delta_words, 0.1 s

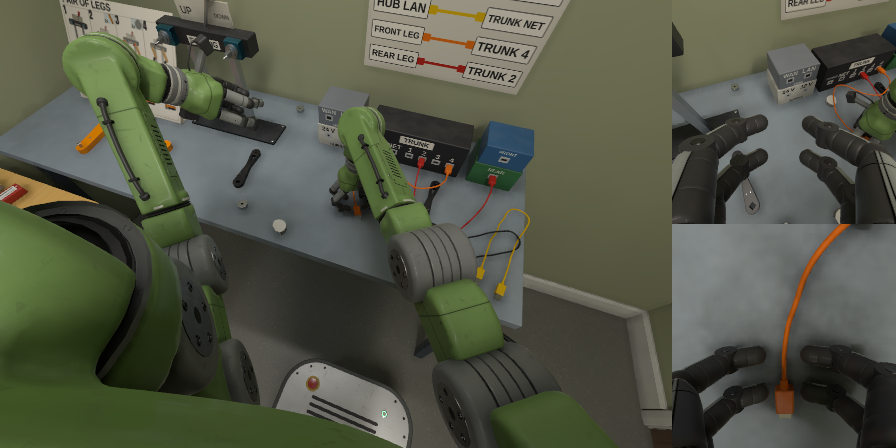R 52 639 472, 0 100 0, 99 0 16, 27, tips 19 -22 131, 18 21 131, -18 22 130, -18 -22 131. L -186 387 541, 53 64 56, 73 0 -68, 30, tips 18 24 146, 18 -23 146, -18 -23 146, -18 24 147. Base. Camera 1397, 0 84 54, 100 0 0

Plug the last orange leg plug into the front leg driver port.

R down 1 near 1 tipaway 0 open 1t500500500i500501500m500500500r500500500 L right 0 close 1t500500500i500500500m500499500r500500500 B500500500
